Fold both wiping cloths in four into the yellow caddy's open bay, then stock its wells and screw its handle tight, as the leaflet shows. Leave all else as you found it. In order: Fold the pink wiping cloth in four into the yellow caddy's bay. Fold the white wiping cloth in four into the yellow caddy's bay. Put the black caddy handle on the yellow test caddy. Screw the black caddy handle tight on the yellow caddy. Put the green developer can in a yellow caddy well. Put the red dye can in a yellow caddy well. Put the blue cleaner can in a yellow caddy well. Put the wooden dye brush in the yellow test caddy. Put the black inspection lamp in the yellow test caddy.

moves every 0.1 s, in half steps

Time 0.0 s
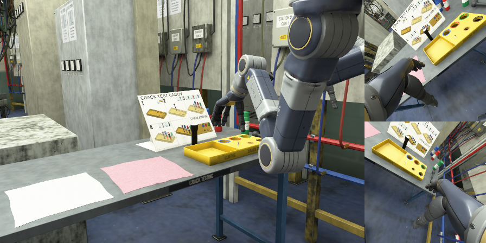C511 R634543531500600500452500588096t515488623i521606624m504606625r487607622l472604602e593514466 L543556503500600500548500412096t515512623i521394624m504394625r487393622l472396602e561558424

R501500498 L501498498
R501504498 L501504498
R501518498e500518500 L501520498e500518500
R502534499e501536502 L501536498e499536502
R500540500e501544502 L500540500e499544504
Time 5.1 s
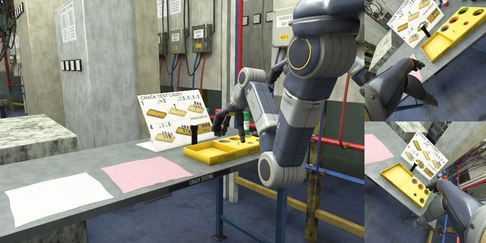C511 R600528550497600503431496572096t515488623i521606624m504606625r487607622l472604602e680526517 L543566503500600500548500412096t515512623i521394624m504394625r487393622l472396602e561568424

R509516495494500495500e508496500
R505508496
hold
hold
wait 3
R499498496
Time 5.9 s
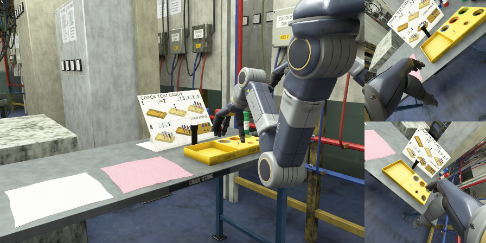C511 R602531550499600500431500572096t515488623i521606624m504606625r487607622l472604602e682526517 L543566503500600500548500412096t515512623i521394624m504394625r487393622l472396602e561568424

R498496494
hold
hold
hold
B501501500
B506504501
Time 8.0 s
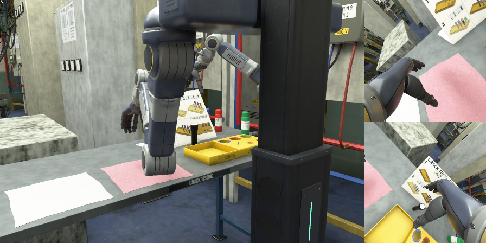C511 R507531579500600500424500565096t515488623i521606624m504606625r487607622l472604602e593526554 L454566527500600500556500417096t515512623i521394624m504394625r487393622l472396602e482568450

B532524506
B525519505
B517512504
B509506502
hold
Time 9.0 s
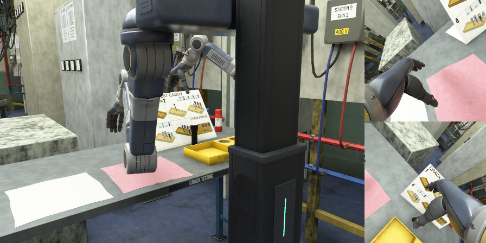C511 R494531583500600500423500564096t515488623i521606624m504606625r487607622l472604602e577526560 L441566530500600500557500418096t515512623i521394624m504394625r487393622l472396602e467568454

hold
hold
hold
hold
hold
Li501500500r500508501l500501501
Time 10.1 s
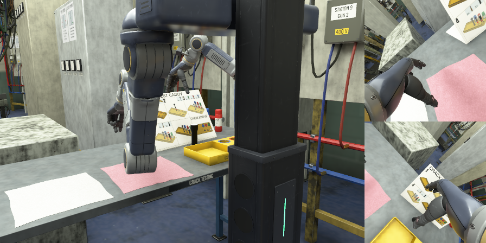C511 R494531583499600500423500564096t515488623i521606624m504606625r487607622l472604602e577526560 L441566530500600500557500418096t515512623i524395624m506394625r490460571l479462568e467568454

Ll500499484
Lr500500498
Lr500500499
Ri501500500r500492501l500499501 Ll500500499
Ri502500500m501500500r500462496l502480507
Ri502500500m502500500r502438471l505448498
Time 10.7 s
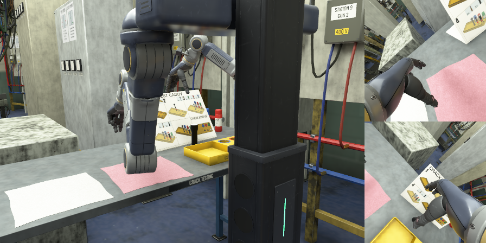C511 R494531583500600500423500564096t515488623i522605624m504606625r487591623l472598605e577526560 L441566530500600500557500418096t515512623i524395624m506394625r490460566l478461560e467568454

Rm502500500r502449450l507439471
Rr503477453l505462452
Rl502489465
Rl500501484
Rr500500498
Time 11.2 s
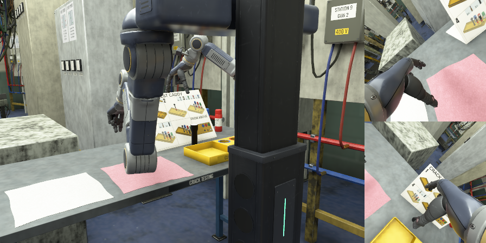C511 R494531583499600500423500564096t515488623i523606624m506606625r490540567l479539562e577526560 L441566530500600500557500418096t515512623i524395624m506394625r490460566l478461560e467568454

R498512486t500508501i500489501m500492500r500500499l500500497 L499508490500504500500t500492501i500511501m500508500
R495534468500502500500t500512501i500485501m500488500 L499524475500508500500t500488501i500515501m500512500
R492554450500506500500t500513501i501487500m500488500 L496542459500514500500t500487501i500513500m500512500
R488570437500508500500t500512500i501489500m500488500 L495556447502520499500t500488500i500511500m500512500
R486580431500508500500t500513500i500488500m500488500 L495564441502522499500t500487500i500512500m500512500
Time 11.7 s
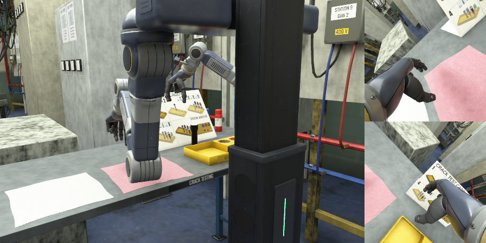C511 R493540576499600500425500566076t515501624i524590625m506593625r490540566l478539560e577534555 L440572524500600499550500414075t515499624i524411625m506407625r490460566l478461560e472571442

R487582429500506500500t500512500i500488500m500488500e502552464 L494566439500522500500t500488500i500512500m500512500
R487582429500506500500t500512500i500488500m500488500e502550464 L495562449500518500500t500488500i500512500m500512500
R488584431500508500500t500510500i500495500m500488500e498552459 L498552465500512500500t500490500i500505500m500512500
R486584431500508500500t500509500i500495500m500495500e495552456 L500536479500508500500t500491500i500505500m500505500
R486582431500508500500t500502500i500497500m500495500e497548453 L500516492t500498500m500505500
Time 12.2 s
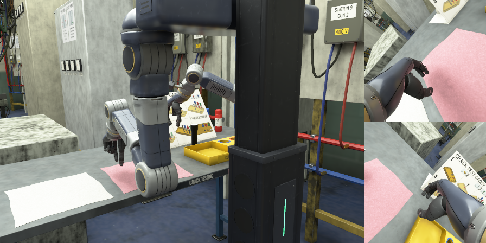C511 R488566555499600500430500572038t515521624i524573625m506573625r490540566l478539560e577549544 L439589511500600500535500406038t515479624i524427625m506427625r490460566l478461560e481572427

R488582431500506500500t500503500e496544451 Lt500497500
R488580431500506500500t500506499i499496499m500495499r500500499e498542451 Lt500495499i499504499m500505499r500500499l501500499
R490576438500506500500t500502500i500499500m500499500e497534455 L501500498t500498500i500501500m500501500
R493566454500506500500e502524464
R496546474
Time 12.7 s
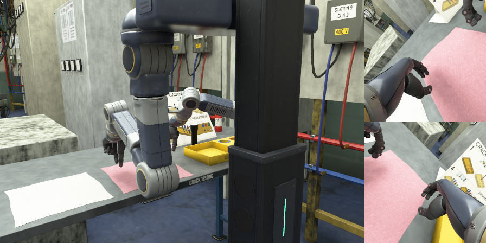C511 R485587539499600500435500576031t515524624i524570625m506570625r490540566l478539559e577559532 L439590511500600500535500406031t515476624i524430625m506430625r490460566l479461559e482572427

R499522488 Lr500500501
hold
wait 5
R502500499 L501498498
hold
L501498498
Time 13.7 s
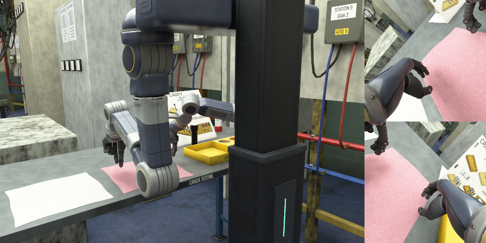C511 R485590538499600500435500576031t515524624i524570625m506570625r490540566l478539559e578560531 L439590511500600500535500406031t515477625i524430625m506430625r490460566l479461559e482572427

R502498499
hold
R502502499 L499502498
R502520499 L497520497
R500540500500498500500 L494540495500498500500
R500548500 L494548493
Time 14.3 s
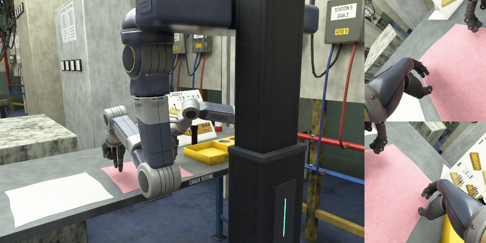C511 R485595538500600500434500575031t515524624i524570625m506570625r490540566l478539559e579560529 L438595511500600500535500406032t515477625i524430625m506430625r490460566l479461559e483572425

R500546500 L494546493
R502538499 L497538497
R502528499 L499530498
R500516500 L501516498
Li500499500
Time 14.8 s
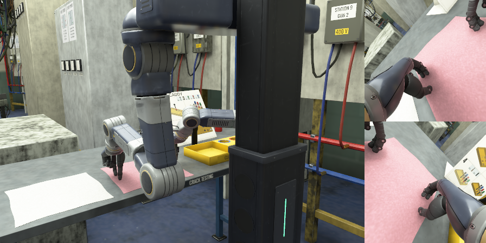C511 R485602538499600500434500575031t515524624i524570625m506570625r490540566l478539559e581561527 L438602510500600501536501407031t515476624i524430625m506430625r490460566l479461559e485571423

Lm501499500
Ri500501500
Rt500499500 Lt500501500
R502508499 L499508498i500499500
R502504499m501501500 L499504498
hold
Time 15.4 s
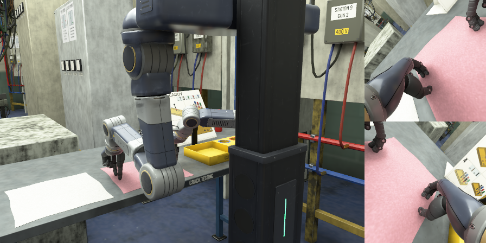C511 R485602538499600499434500575032t515524624i524570625m506570625r490540566l478539559e581561527 L438602510500600500535500406031t515476624i524430625m507430625r490460566l479461559e485572423

Lm500499501
L501504498i499499501
Rm500501501
Rt500499501 Lm499498501
Rt500504500i500496500m499496500 Lt500496500i500505500m500505500
Rm500495500 Li500506500m500505500
Rt500505500i500495500m500495500 Lt500496500i500506500m500505500
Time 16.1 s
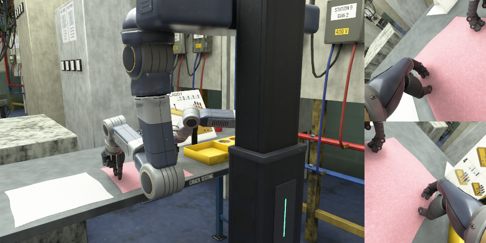C511 R485602538499600499434500575029t515524624i524568625m506568625r490540566l478539559e581561527 L438602510500600501535501406028t515475624i523432626m506432625r490460566l479461559e485572423

Ri500495500m500495500 Lt500496500i500506500m500505500
Rt500504500i500495500m500495500 Lt500496500i500506500m500505500
Rt500505500i500495500m500495500 Lt500496500i500507500m500505500
Rt500505500i500495500m500495500 Lt500496500i500507499m500505500
Rt500505500i500494500m500495500 Lt500496500i500507499m500505500
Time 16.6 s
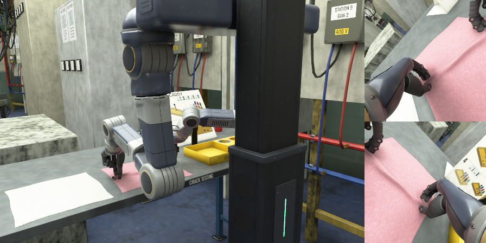C511 R485602538499600499434500575015t515530625i524561626m507560625r490540566l478539559e581561527 L438602511500600501535501407012t515469624i524442626m506441625r490460566l479461559e485572423

Rt500505500i499494500m500495500 Lt500496500i500507500m500505500
Rt500505500i499494500m500495500 Lt500495500m500505500
Rt500506500i500493500m500495500 Lt500495500i500507499m500505500
Rt500506500i500493499m500494500 Lt500495500i499506498m500505500
Rt500506500i500492498m500494500 Lt500494500m500505500
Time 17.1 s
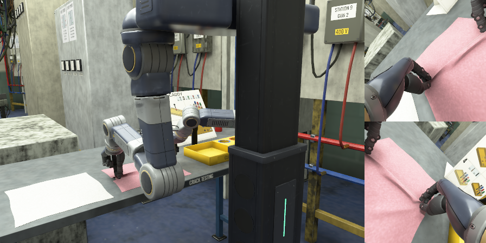C511 R485602538499600500434500575001t515536625i524552626m507553626r490540566l478539559e581561527 L438602510500600500535500407000t515464625i525450626m506449625r490460566l479461559e485572423

Rt500507499m499494499 Lt500493500m500505500
Rt500508498i498495498m499496498 Lt500493498i499504499m499503499r500500499
Rt501514495i497493497m499493496r500500498l501501498 Lt501486496i498507498m499506497r500500497l500500498
Rt502520493i496490496m499490495r500500497 Lt502481493i497510496m499509495
R502506499r500500497l501500497 Lr500500497l501500497
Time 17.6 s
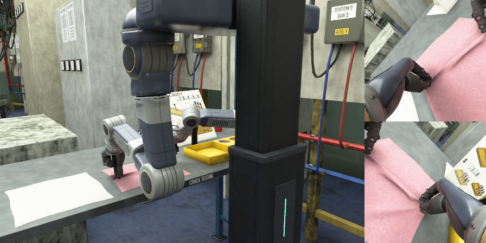C511 R485602538499600500434500575000t515537625i525550626m507551626r490540564l479540558e581561527 L438602510500600500535500406000t515463626i525451625m507450626r490460564l479461558e485572423

Rr500500497l500500498 Lr500500497
Rr500500497l500500498 Lt501481493l501500498
Rr500500497l500500498 Lr500500497l500500498
Rr500500497l501501498 Ll500500498
Rl500501498 Lr499500497l500500498
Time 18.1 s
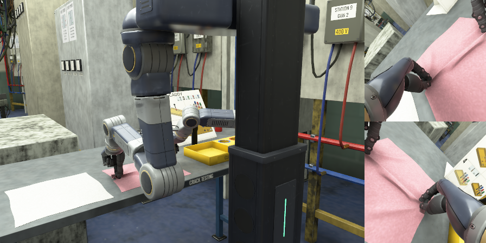C511 R485602538499600500434500575000t515537625i525550626m507551626r491540559l479540554e581561527 L438602510500600500536500407000t515462625i525452625m508451626r491460560l479461554e485572423

R502500499r500501498l500501498 L501500498l500499498
R501482502l500500498 L499480498r500499498
R497458509r499501498l500501498e489492518 L495458506l500499499
R486442525502498499500r499501499e476486532 L487442519501498502500r500499499l500499499
R478432538502496499500e466480541 L481432528501496502500r499499499
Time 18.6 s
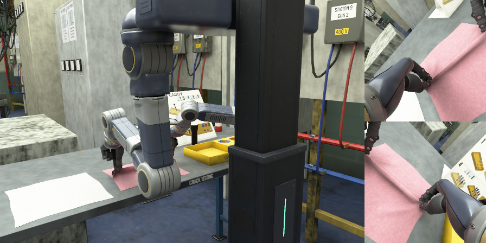C511 R483594541499600500434500575000t515537625i525549625m507551627r490541557l478541551e578560531 L437594512500600500536500407000t516462625i525452625m508451626r490459557l479459552e482572427

R475426541500494500500r500502499e464472548 L478424532500494500500l500499499
R475420541500494500500e464464554 L478420532499494498500r500499499
R476418540500494500500e464458554 L480418531500494500500r500498499
R478420538500494500500e467456549 L481422528500494500500
R482430532500494500500e471460542 L484432524500494500500
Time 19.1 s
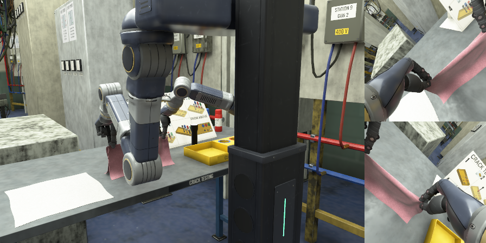C511 R476573552500600500430500571000t515537625i525549625m507551627r490543556l478542551e568550545 L431573521500600500541500409000t516462625i525452625m508451626r490457556l478458551e469570445

R486446523e478468532 L488448516
R493472512500498500500 L494472508
hold
hold
L501498498
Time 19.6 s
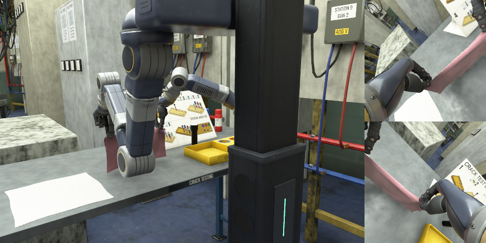C511 R474566555500600499428500570000t515537625i525549625m507551627r490543556l478542551e565546549 L429567524500600500543500410000t516462625i525452625m508451626r490457556l478458551e465568451

hold
hold
hold
hold
hold
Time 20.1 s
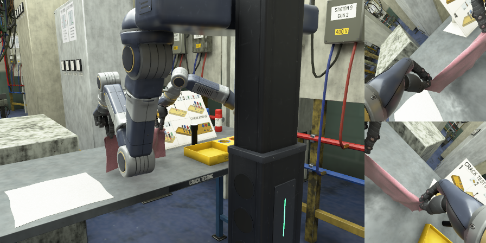C511 R474566556500600499429500570000t515537625i525549625m507551627r490543556l478542551e565546549 L429566524500600500543500410000t516462625i525452625m508451626r490457556l478458551e465568451

hold
hold
hold
hold
hold
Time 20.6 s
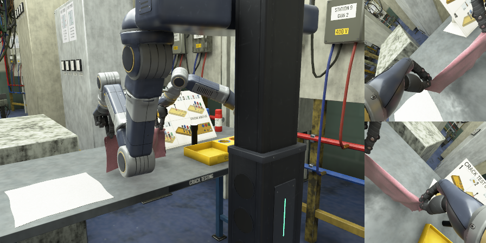C511 R474566556500600499429500570000t515537625i525549625m507551627r490543556l478542551e565546549 L429566524500600500543500410000t516462625i525452625m508451626r490457556l478458551e465568451

hold
hold
hold
hold
hold
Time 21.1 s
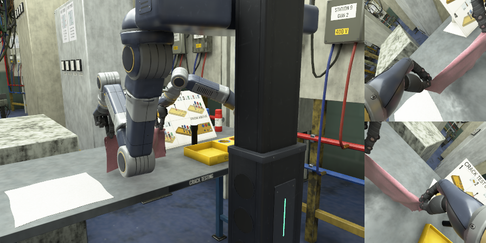C511 R474566556500600499429500570000t515537625i525549625m507551627r490543556l478542551e565546549 L429566524500600500543500410000t516462625i525452625m508451626r490457556l478458551e465568451

hold
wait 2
R515516481 L513518480
R527536463 L526536461
R536548452 L535546448
R539550447e541536456 L538550445
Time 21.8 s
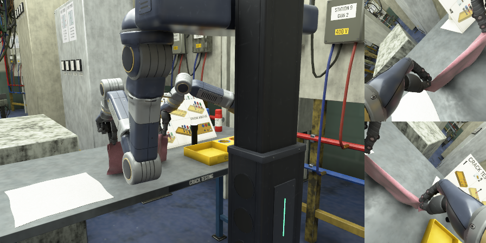C511 R479573549500600500428500570000t515537625i525549625m507551627r490543556l478542551e570552543 L434573518500600500543500410000t516462625i525452625m508451626r490457556l478458551e471571442

R540554444e545534453 L538554445
R539554447e545532449 L538554445
R539554447e546526451 L538556445
R539554447e548516459 L538556445
R540554446e547506469 L538554445
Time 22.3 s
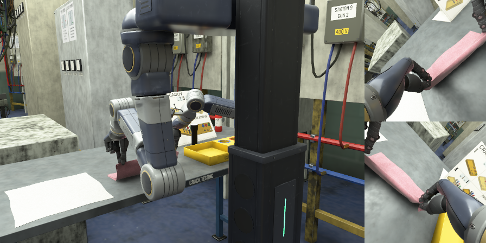C511 R488587536499600500429500570000t515537625i525549625m507551627r490543556l478542551e583559530 L443586504500600500543500410000t516462625i525452625m508451626r490457556l478458551e487571418

R539552447e544494485 L538552445
R535548450 L535550450
R530540460 L529542458
R518524478 L517524474
R508508491
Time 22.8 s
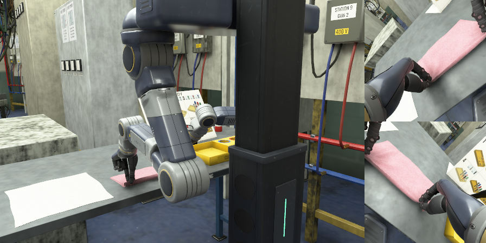C511 R497599523499600500428500570000t515537625i525549625m507551627r490543556l478542551e591557528 L452599492500600500543500410000t516462625i525452625m508451626r490457556l478458551e499563401

hold
hold
hold
hold
R502502499m498490495 L501502498t501482494
R501504498t501510496i499499499m499498497r500499502l500499501 L501504498t500491496i498500499m499500498r500501502l500501501
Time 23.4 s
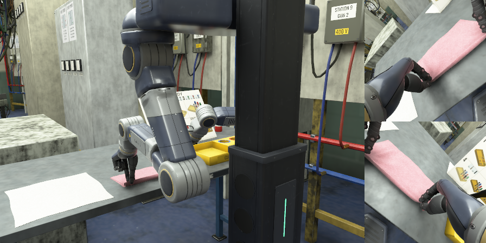C511 R497600523500600499428500570000t515537625i525549625m507551627r490543556l478542551e591557528 L452599492500600500543500410000t516462625i525452625m508451626r490457556l478458551e499563401

R503504497t500494499i500514501m500513499r500499504l501499503 L503506495t500508499i500486502m500485500r500501504l501502506
R505504494t500482499i500524500m500519499r500497507l501498507 L504506493t499519499i499475500m500476500r500502508l501502505
R507502489t500478500i499523500m500522500r500498507l500499504 L507502488t499522500i500479500m499478500r500501504l500501503
R510498485t500486500r500499505 L510498485i499485499m499487500r500500502l500500502
R515494479l500500502 L515494481t500505500r500500502
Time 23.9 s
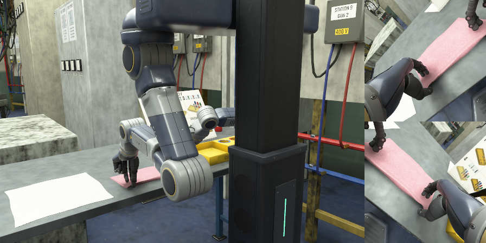C511 R499600521500600500429500570042t515518624i524575626m507575625r490540564l478540556e592556529 L453600489500600500543500410041t515482624i524426626m507425625r490459563l478461556e501561399

R514488477r500500502l501499503 L517492478i499498500l500500502
R506468486500498500500r500500501 Lr500500502
R495452497500492500500 L503494495r500500502l500500502
R470456505498474501500 L502474499500502500500
R447472511496454501500 L506454505500508500500r500501501l501500501
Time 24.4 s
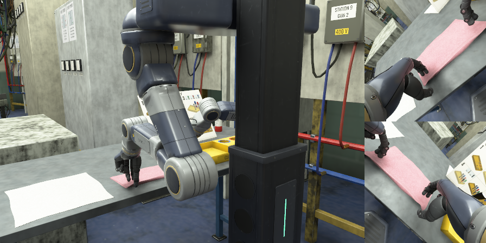C511 R498592519499600499422500563044t515517624i524576626m507576625r490540566l479539559e591556530 L456597487500600500542500409044t515483624i523424626m507424626r490459566l478461559e502559396

R436486517496444501500 L515456516500526500500
R432492518496442501500 L523470529500546500500
R432496516496442501500 L527484536500556500500
R432496516497442503500 L529494535499558498500
R432496518497442503500 L529498535499558498500
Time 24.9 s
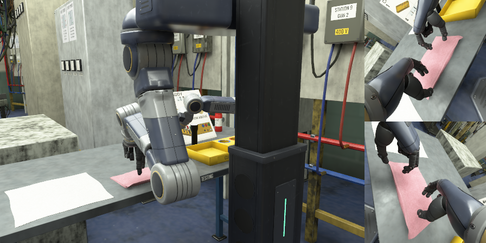C511 R480590524501600496401502514044t515517624i524576626m507576625r490540566l479539559e580548545 L461590494500600500503500400044t515483624i523424626m507424626r490460566l479461560e493566405

R432496518497442503500 L531496535500556500500
R432496518497442503500 L531496533500556500500
R434496517497446503500 L531496533499558498500
R446500514497456503500 L529496535499558498500
R461504509496468501500 L529496533499554498500
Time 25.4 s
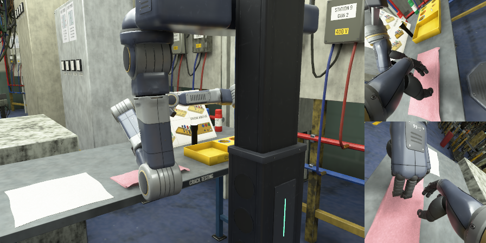C511 R462589528503600493407500464044t515517624i524576626m507576625r490540566l479539559e560535556 L469589504500600499450499413044t515483624i523424626m507424626r490460566l479461560e483572422

R480504504498482501500 L524500526502544499500
L518504520502532499500
L511504509500518500500
R502500499501500502500
hold
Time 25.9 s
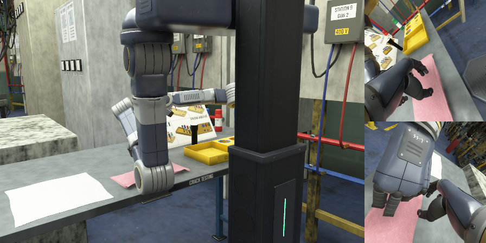C511 R459590529503600493410500457044t515517624i524576626m507576625r490540566l479539559e557535556 L473590509500600499430500429044t515483624i523424626m507424626r490460566l479461560e479572431

hold
L500500500
R501498498
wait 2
R505520494500496500500 L507520494500496500500
R506538492500492500500 L512538492500494500500
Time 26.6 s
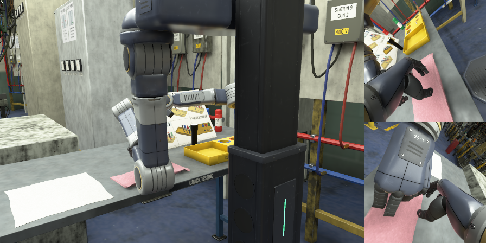C511 R459590529503600493410499457044t515517624i524576626m507576625r490540566l479539559e557536555 L473590509500600500430500428044t515483624i523424626m507424626r490460566l479461560e480572429

R505544490500492500500 L512544492500494500500
R504540493500494500500 L508540493500494500500
R505536494 L505534494500496500500
R503528497 L503528497
R502516499 L501516498
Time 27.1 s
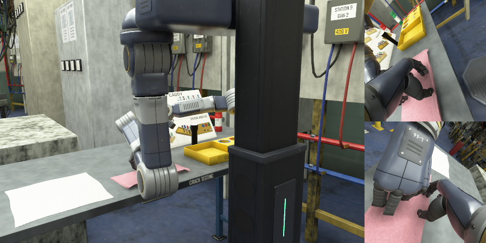C511 R460602527503600492412499452045t515517624i524576626m507576625r490540566l479539559e557541552 L476602508501600499434500425043t515483624i523425626m507424625r490460566l479461560e482572423

Re497496503
Li501498500
hold
Rm499500501 L501506498
Rt500505500i500494500m499496501 Lt501495500i500504500m500505500
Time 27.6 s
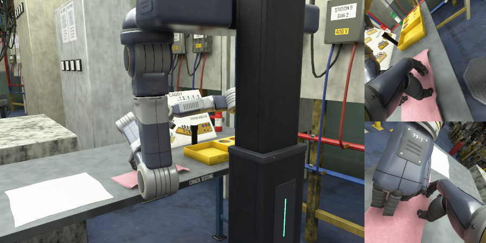C511 R460602527503600493412499452045t515517624i524576626m507576625r490540566l479539559e556540552 L476602508501600500434500425043t515482624i524425625m507424625r490460566l479461560e482572423

hold
Ri500494500m500495500 Lt500495500i500505500m500505500
Rt499505500i500494500m500495500 Lt500496500i500505500m500505500
Ri500494500m500495500 Lt500496500i500505500m500505500
Rt499505500i500493500m500496501 Lt500496500i500505500m500505500
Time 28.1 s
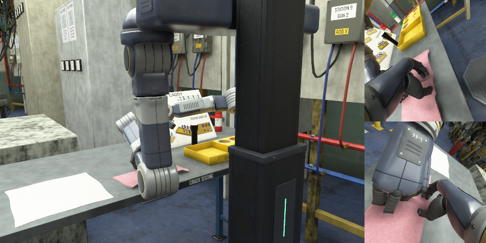C511 R460602527503600493412499452031t516521625i524566626m506568625r490540566l479539559e556540552 L476602508501600500434500425030t515477624i523432625m507432625r490460566l479461560e482572423

Rt499505500i500493500m500496501 Lt500495500i500505500m500505500
Rt499506500i500493500m500496501 Lt500495500i500505500m500505500
Rt499506499i500493499m500495500 Lt500495500i500505500m500505500
Rt498506499i500493499m500495500 Lt500495500i500505500m500505500
Rt498505500i500494500m500495501 Lt500495500i501505500m500505500
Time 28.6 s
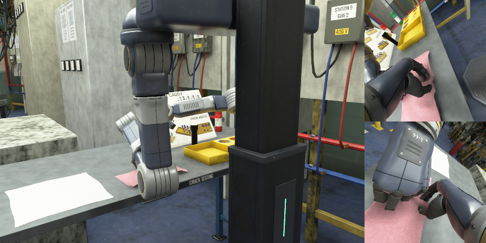C511 R460602527503600492412499452015t517528624i524555625m506559625r490540566l479539559e556540552 L476602508501600500434500425018t515472625i523439626m506439625r490460566l479461560e482572423

Rt498504500i500495500m500496501 Lt500494500i501505500m500505500
Rt498505500i500494499m500496500 Lt500494500i500505500m500505500
Rt498506499i500493498m500495500 Lt500494500i500506500m500506500
Rt498502499 Lt501493500i500506500m500506500
Ri499498499m500496500 Lt501492499i500507499m500507499
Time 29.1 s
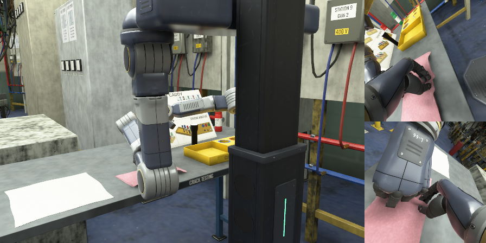C511 R460602527503600492412499452009t517528625i526551626m506552625r490540566l479539559e556540552 L476602508500600500434500425007t514468626i524446626m507445626r490460566l479461560e482572423

Rm500496501 Lt501496499i499507499m500501499
Rt498502500m500496501 Lt501491498i499504499m499504498
Rt498503500m500501500 Lt501485496i498506498m499506498r500500498l500500498
Rt498510498i498496499m500499499r500500499l500501499 Lt502480494i497509497m499508497r500500497
Rt499515496i498493498m499496497r500500497l500500498 Lm500507496r500500497l501500497
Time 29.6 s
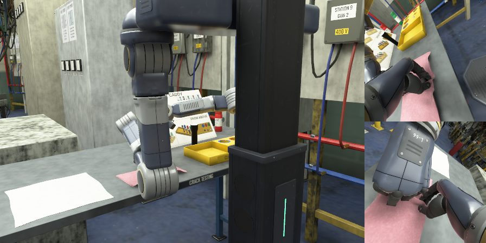C511 R460602527503600492412499452007t517529625i524552626m506549625r490540566l479539559e556540552 L476602508501600500434500425002t514465625i524448626m506449625r490460564l479461558e482572423

Rt499517495i497491497m499494497l501500497 Lt503481493i498510496r500500497
Rr500500497l501500497 Lt503481494r500500497l501500498
Rr500500497 Lm499507497r500500497l500500498
Rt499515496r500500497l500500498 Lr500500497l500500498
Rr500500497l500500498 Lr500500497l500500498
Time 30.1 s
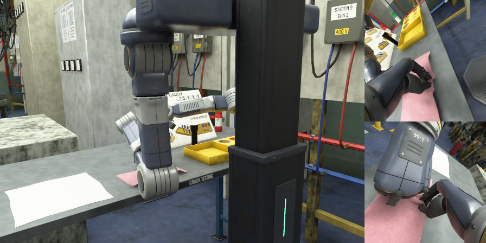C511 R461602527503600492412499452003t518531624i523552626m506546623r490540561l479539555e556540552 L476602508500600500434500425001t514465625i525448626m507449625r490460560l479461554e482572423

Rr500500497l500501498 Lr500499497l500499498
Ri498490496m500496498r500501497l500501498 Ll500499498
R500500500l500501498 L503502495
R498478501t499515495 L503480497r499499499l500499499
R498452501r499501499l500501499 L506454500
